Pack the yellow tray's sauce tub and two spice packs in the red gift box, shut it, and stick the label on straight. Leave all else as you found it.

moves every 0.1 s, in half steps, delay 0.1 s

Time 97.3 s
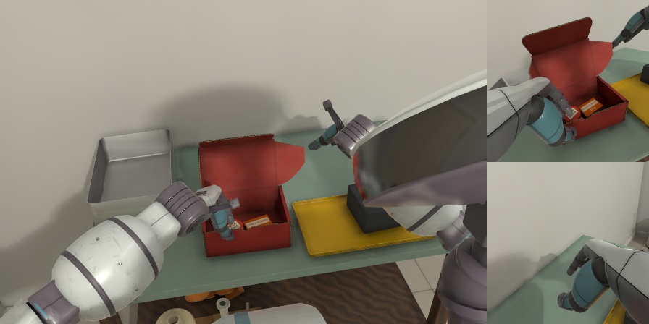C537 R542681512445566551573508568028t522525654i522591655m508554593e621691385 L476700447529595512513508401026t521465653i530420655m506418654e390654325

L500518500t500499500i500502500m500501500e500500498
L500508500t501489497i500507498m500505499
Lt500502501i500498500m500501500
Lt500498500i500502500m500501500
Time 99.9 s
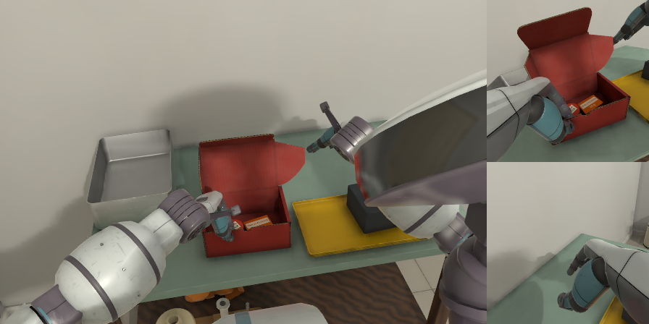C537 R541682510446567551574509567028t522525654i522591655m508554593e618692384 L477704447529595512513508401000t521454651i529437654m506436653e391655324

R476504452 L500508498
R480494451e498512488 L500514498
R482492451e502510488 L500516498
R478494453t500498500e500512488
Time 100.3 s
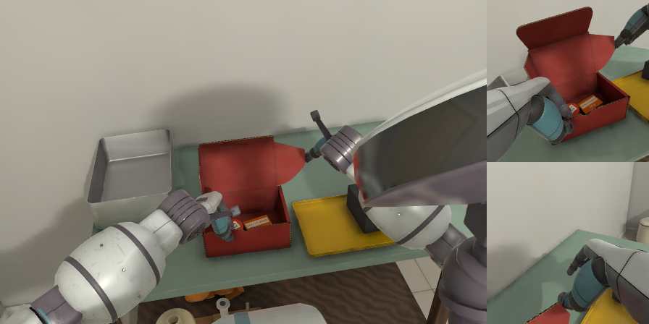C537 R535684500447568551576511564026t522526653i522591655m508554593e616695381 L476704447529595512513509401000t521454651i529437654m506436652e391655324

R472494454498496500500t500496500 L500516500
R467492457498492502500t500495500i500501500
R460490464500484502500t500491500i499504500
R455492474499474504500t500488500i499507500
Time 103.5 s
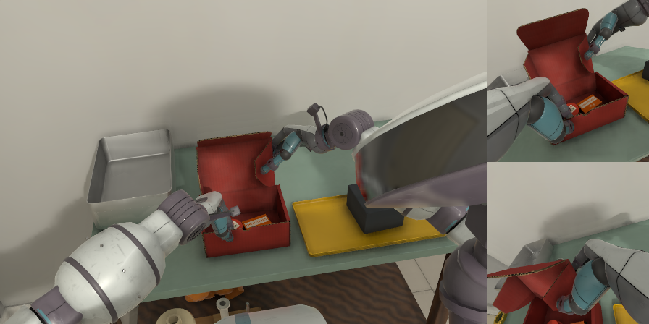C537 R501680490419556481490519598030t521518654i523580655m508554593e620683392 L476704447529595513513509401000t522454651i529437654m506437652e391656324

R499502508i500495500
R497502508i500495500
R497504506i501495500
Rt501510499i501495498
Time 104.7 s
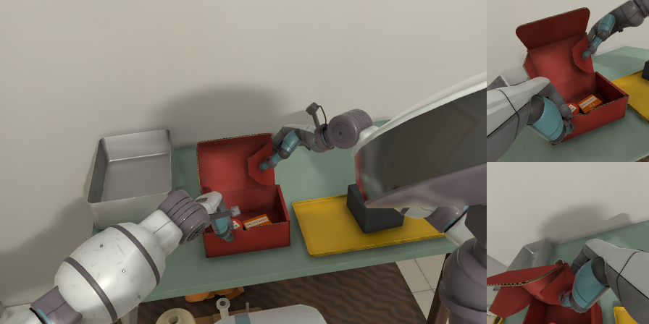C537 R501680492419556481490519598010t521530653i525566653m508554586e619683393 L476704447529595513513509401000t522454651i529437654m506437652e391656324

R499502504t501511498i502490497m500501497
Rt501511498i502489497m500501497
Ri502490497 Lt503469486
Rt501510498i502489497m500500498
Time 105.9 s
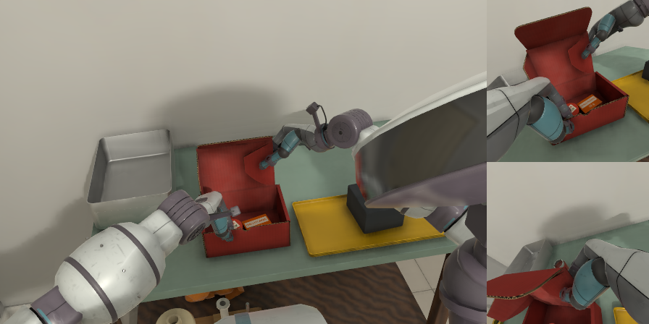C537 R501680492419556481490519598003t522535653i527560654m509555580e619683393 L476704447529595513513509401000t521454651i529437654m506437652e391656324

Rt501499499i500501500
Rt501496499i499507501m500500501
Rt500492500i497520502m500499506
Rt500489500i496529500m500499509
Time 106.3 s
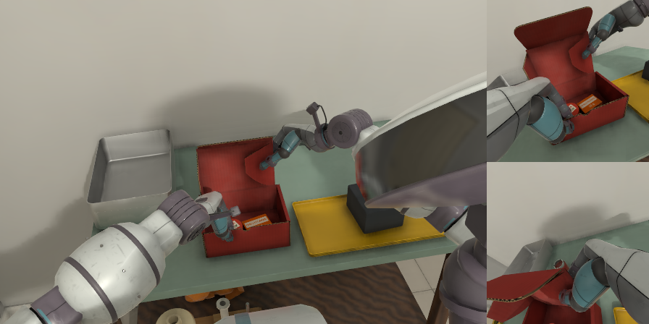C537 R501680492419556481490519598006t522531652i527559653m509555581e619683393 L476704447529595513513509401000t521454651i529437654m506437652e391656324

Rt500486500i494537496m500499509
Rt500484500i496521498m500500506
Rt500486500i498507501
R502502500t500488500i500498502m500500502
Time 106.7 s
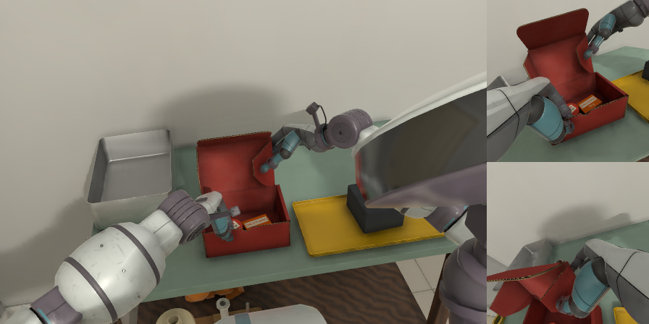C537 R501680492419556481490519598042t521513653i521596653m508554591e619683393 L476704447529595513513509401000t521454651i529437654m506437652e391656324

R504502497t501489499i500501501
R507500495t501492499i500503500
R509500493
R511498493t500500501
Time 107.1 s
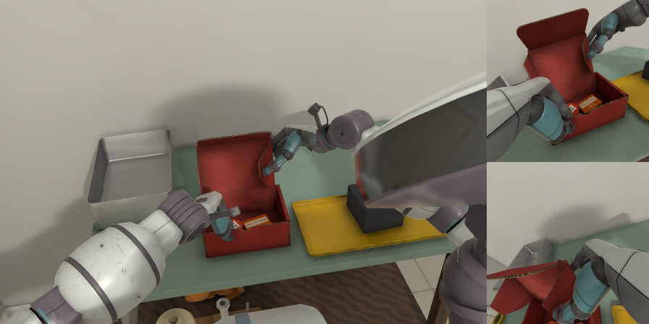C537 R502680491419556481490519598054t522501652i521596654m509554593e620683392 L476704447529595513513509401000t521454651i529437654m506437652e391656324

R511500491t500507501
R513500490t500508501
R519500491t500507501
R529500496 Lt501484495i500513495m500505498
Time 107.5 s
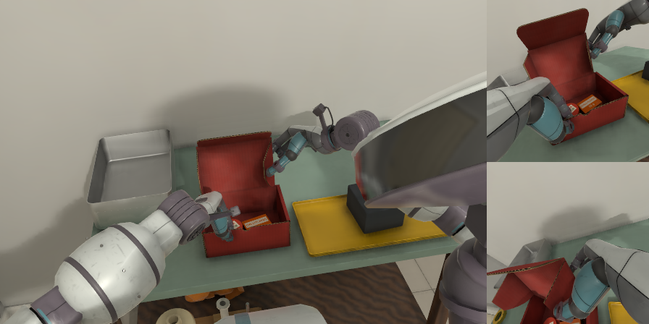C537 R505679489419556481490519598049t522506653i521597654m509554593e622684391 L476704447529595513513509401000t522454651i529437654m506437652e391656324

R540500501 Lt500501500i500501500m500501500
R554498505500498500500t500493500i500509500 Li500499500m500499500
R570494507500496500500t500490500i500511500
R568500507504488499500t500492500e549482496 Lt500500499i500500499m500499499
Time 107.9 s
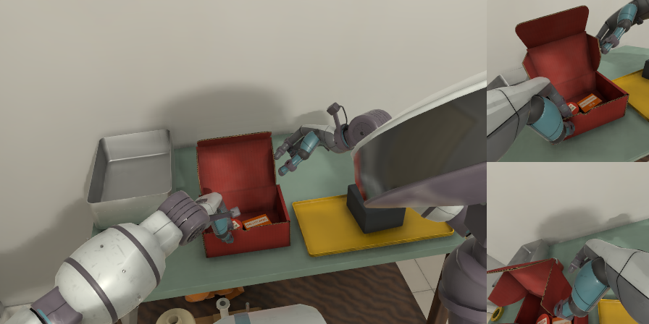C537 R514679489419556481490519598052t522505654i521602655m509554593e628684389 L476705447529595512513509401000t522456652i529435654m506435653e391656324

R548512502509476495500t500497500 Lt500501500i500499500m500499500
R526522501513468494500t500501500 Lt500504500i500495500m500494500
R508526503513464492500t500502500 Lt500510501i500485500m500487501
R493528505513464492500t500503500 L498492500t500512502i500482500m500485502
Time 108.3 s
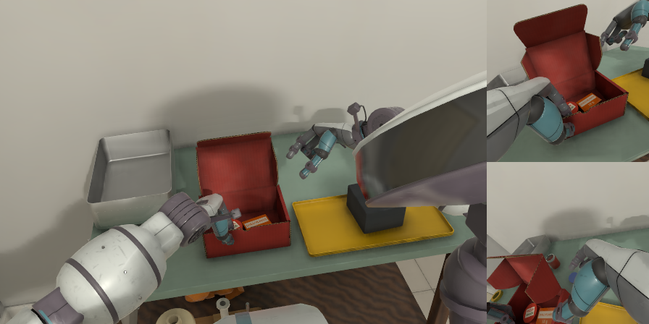C537 R523682489426561472474513596061t521500653i521608654m509554593e635681389 L476706447529595512513508401006t521458652i529432654m506432652e391656324

R481526506513464492500t500503500 L500474500t500513501i501484500m500485501
R475526507513464492500t500503500 L500456500t500512501i501488501m500487501
R473524506515464492500t500503500 L502444498t500512500i501490500m500488500
R473526506515464492500t500503500 L503432492502502500500t500512500i500489500m500488500
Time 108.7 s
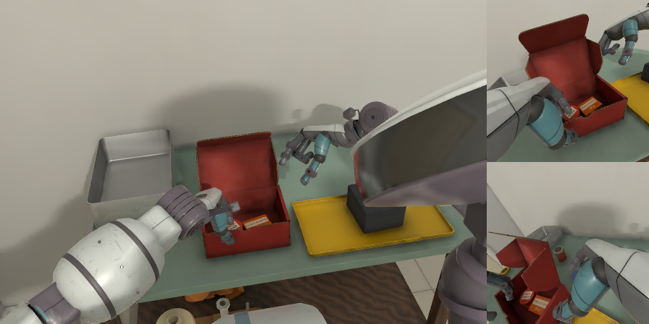C537 R521687490437567462454507588058t522503653i521608654m509554593e629677395 L476701447529595512513509401037t521472653i530414654m506415654e390654324

R471526504515464492500t500503500 L508422485502502502500t500512500i500489500m500489500
R473524504513466492500t500503500 L511410477501500504500t500511500i500489500m500489500e487464506
R475522505513468492500 L514402472503500504500t500506500e485458506
R479520503511474493500 L516396472503500504500t500502500i500496500
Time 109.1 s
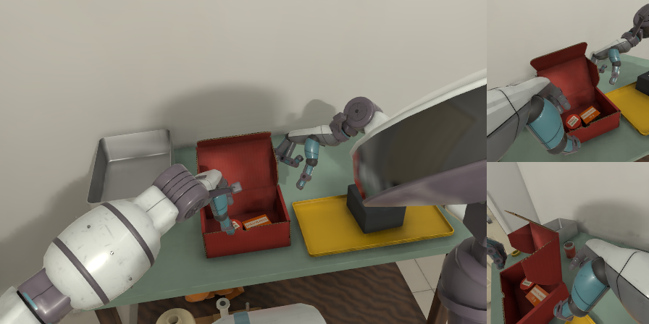C537 R515693491453575454431501572054t522507653i521608654m509554593e618672401 L478683444527595514513511401068t521488653i530399654m506399654e388649325

R484514502509482495500 L521396477503500504500t500499500
R492508503504488497500 L526394489503500504500
L534396503503502504500
L538400519503502504500e523474570
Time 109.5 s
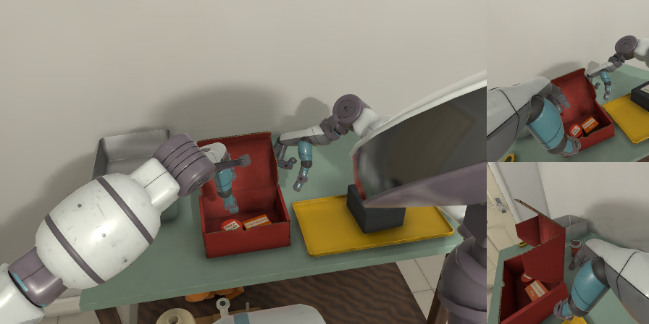C537 R512695491461579452422500563053t522507653i521608654m509554593e610668405 L482661440524595517513515402071t521488653i530397654m506397654e387642329

L539408538503500504500e533474583
L536426561503500504500
L527450582503502504500
R500502500 L517476599503500504500
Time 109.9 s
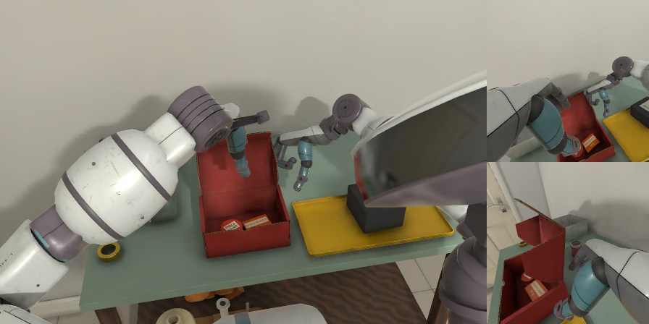C537 R513695491461579452422500563053t522507653i521608654m509554593e610667405 L489645448522596519512517402070t521488653i530397654m506397654e393638345

L510490608505500505500e547498569
L509498610505500505500e546496563
L507500610505500505500e547496559
L508500604507500505500
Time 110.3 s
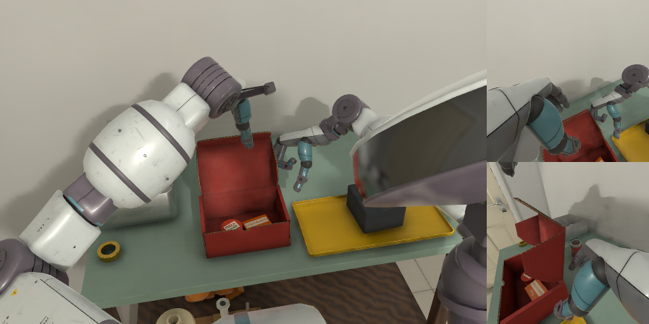C537 R513696491461579452422500563053t522507653i521608654m509554593e610668405 L491642469518596521510519402070t521487653i530397654m506397654e403637360

L505502598507500505500
L505500581
L502500561504498503500
L501502536504498503500
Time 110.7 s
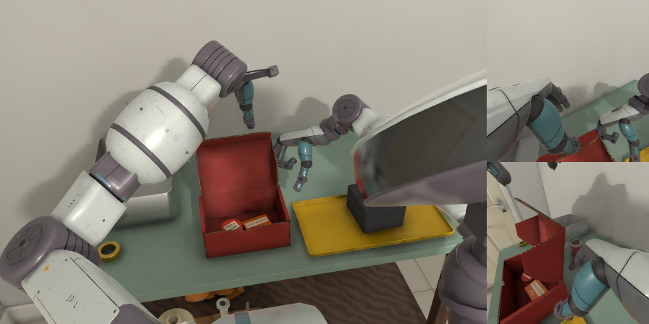C537 R513696491461579452423500563053t522507653i521608654m509554593e610667405 L493642490516596523509522403070t521487653i530397654m506397654e413636371

hold
hold
hold
hold
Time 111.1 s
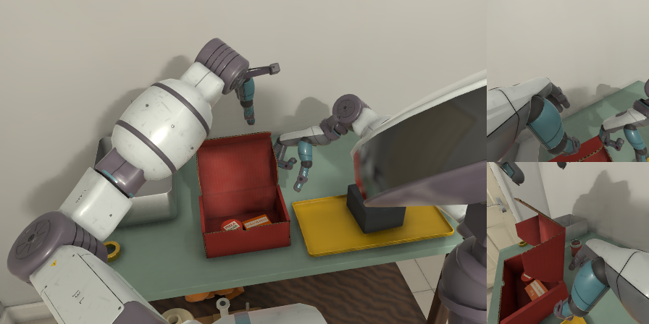C537 R513695491461579453423500563053t522507653i521608654m509554593e610667405 L493641493515596525510523403070t521487653i530397654m506397654e416636373

R491514495500498500500 L496518503
R482528487 L493534505500498500500e495512491
R476536481500496500500 L490548499500496500500e492518487
R481530479 L492548485500494500500e489520480
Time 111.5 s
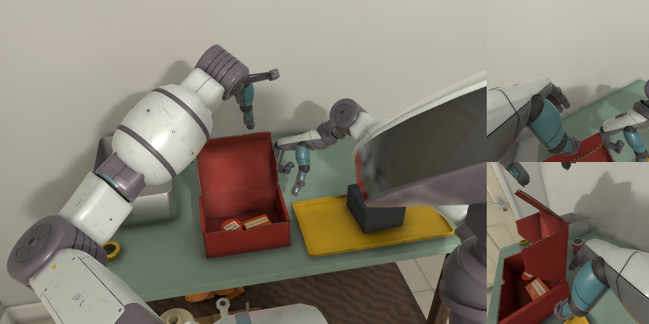C537 R510699490462579452422500562053t522507653i521608654m509554593e609668404 L492646494514596525511523403070t521487653i530397654m506397654e415638372

R487522478 L499544460e482524471
R493512479 L506536440e475522464
R498506486500498500500 L510536427498500500500e471522462
R499502494 L510536427496500499500e473518462
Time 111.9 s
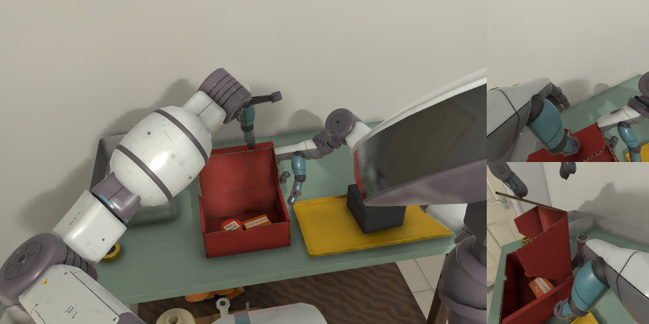C537 R508703485462579452421500561053t522507653i521608654m509554593e609672402 L492654485514596525513524404070t521487653i530397654m506397654e411642367

L510536429
L509538431496500499500t500502500i500499500m500499500
L509544437t500505500i500497500m500497500
L507552448496502499500t500503500i500499500m500499500
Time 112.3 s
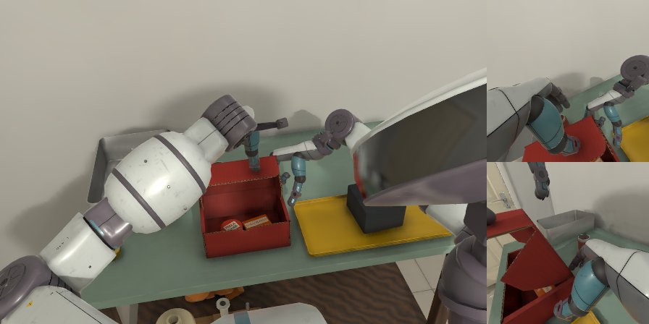C537 R508703485463579451421500561053t522507653i521608654m509554593e609672402 L494661472514596524513522403070t521487653i530397654m506397654e406646359

R500500500 L505562466
L502564484500500500500t500498500i500502500m500502500e493522477
L500560498504500501500t500495500i500506500m500500501
L499552508508500501500t500493500i500507500
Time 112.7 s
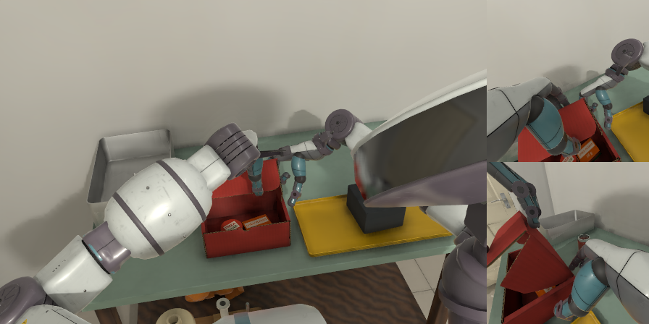C537 R508703485463579451421500561053t522507653i521608654m509554593e609672402 L495673464514596523513521403073t521489653i530396654m506395654e404651352

L499546510514500502500t500490500i500500501
L499542506520500503500t500494500i500504500m500502499
L501542494522500503500t501497500
L502540482522500503500t500499500i500507499m500504499
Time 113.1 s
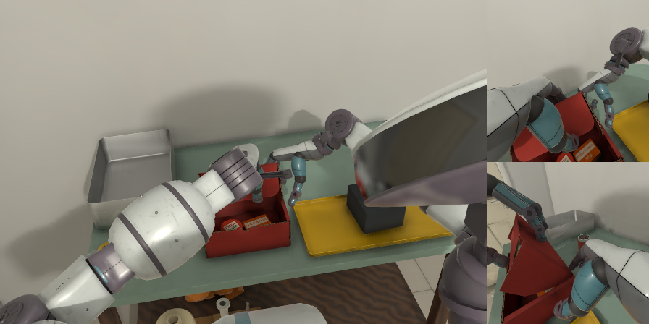C537 R508703485463579451421500561053t522507653i521608654m509554593e609672402 L495682465513594533512531406064t521481653i530398655m506396654e404657348

L501538474522500503500t500498500i500506500m500504500
L504536472522500503500e492532457
L504536472518500502500t500496500
L503532476
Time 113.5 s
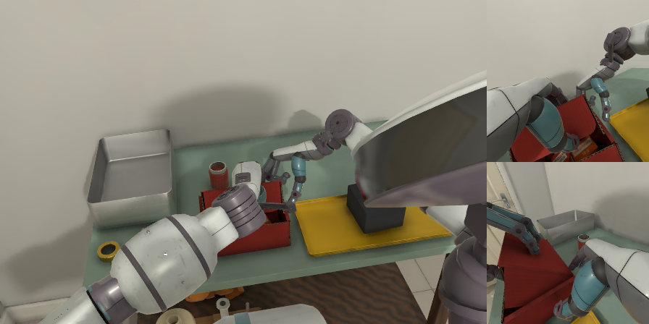C537 R508703485463579451421500561053t522507653i521608654m509554593e609672402 L496689460512588546511545412062t521482653i530401655m506399654e402664339

L502524488496500499500
L500514498486500498500
L500508502482500498500
L500508502484500500500
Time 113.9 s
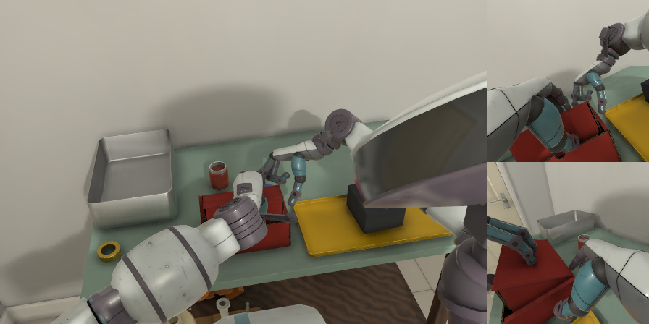C537 R508703485463579451421500561053t522507653i521608654m509554593e609672402 L496692458512589544512542410060t521482653i530403655m506399654e402666337

hold
L500506502496500499500
hold
hold
L501504496499498506500t500499500i499500500m500501500
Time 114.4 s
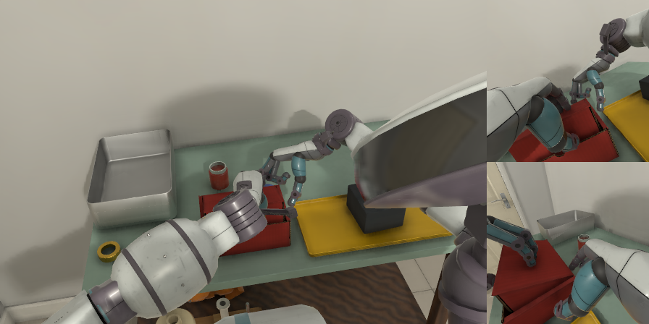C537 R508703485463579451421500561053t522507653i521608654m509554593e609672402 L496693458512591539512538408059t521481653i530404655m506399654e402665339

L504504486502494512500t500501500i500501500m500501500
L507502477504492519500i500499500m500500499
R500498502 L508502469505490521500m500499500e515510512
R505490511 L508514467504492519500t500503500
